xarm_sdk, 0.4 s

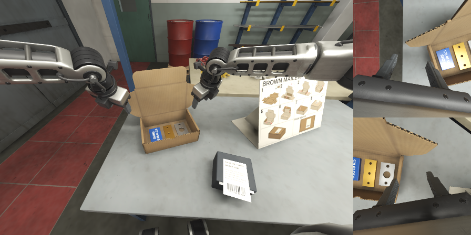R 535 -177 160, 35 2 -94, 50 -85 17, 65. L 509 159 187, 42 6 -91, -37 -90 -23, 65. Base. Head -8 44. Camera 121 -12 478, 71 -10 -69, -14 -99 0
right.set_servo_cartesian([535.1, -177.5, 160.3, 169.8, -17.9, 34.0])
right.set_gripper_position(499)
left.set_servo_cartesian([509.4, 159.5, 186.9, -165.6, -20.8, -27.3])
left.set_gripper_position(505)
base.move(0.0, 0.0, 0.0)
head.move(-8.0, 43.9)

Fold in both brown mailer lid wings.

right.set_servo_cartesian([577.4, -188.9, 197.5, 161.7, -21.8, 49.9])
left.set_servo_cartesian([525.0, 155.5, 196.1, -161.9, -21.4, -32.7])
left.set_gripper_position(518)
head.move(-8.0, 43.8)
